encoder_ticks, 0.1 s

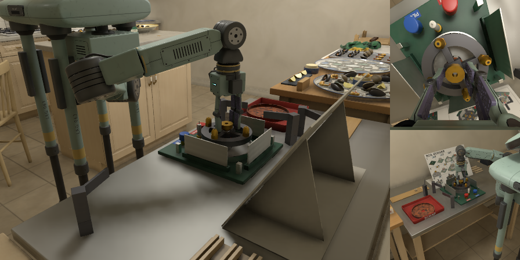R joints 53 106 -70 111 -67 102 -95, 645 44 103, 0 0 -100, 37 93 0, 43. Torso joints 553. Base. Camera 1114 -643 445, -60 70 -40, 76 64 -2
2651,3255,1248,3312,1282,3205,967,43,553,0,0,2048

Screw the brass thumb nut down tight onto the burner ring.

2648,3251,1251,3311,1279,3211,662,43,553,0,0,2048
